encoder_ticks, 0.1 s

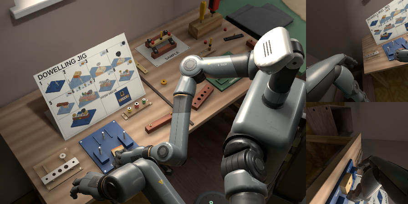R joints 75 7 -100 96 9 -86 47, 480 180 61, 68 -42 -60, 53 85 0, 42, tips 17 7 124, 27 86 125, 6 44 75, -13 41 66. L joints -52 75 69 136 88 -71 23, 395 436 280, 0 0 -100, -100 0 0, 96, tips 17 13 122, 29 -106 123, 6 -107 125, -18 -107 121. Torso joints 656. Base. Camera 55 770 1226, 29 -58 -76, -89 -46 1
2904,2129,913,3143,2146,1064,2584,42,17,7,124,27,86,125,6,44,75,-13,41,66,1451,2907,2833,3598,3050,1235,2310,96,17,13,122,29,-106,123,6,-107,125,-18,-107,121,656,0,0,2048

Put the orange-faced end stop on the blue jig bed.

2902,2130,911,3140,2144,1068,2585,42,17,6,124,27,86,125,6,44,75,-13,41,67,1451,2907,2832,3598,3050,1235,2311,96,17,13,122,29,-106,123,6,-107,125,-18,-107,121,656,0,0,2048
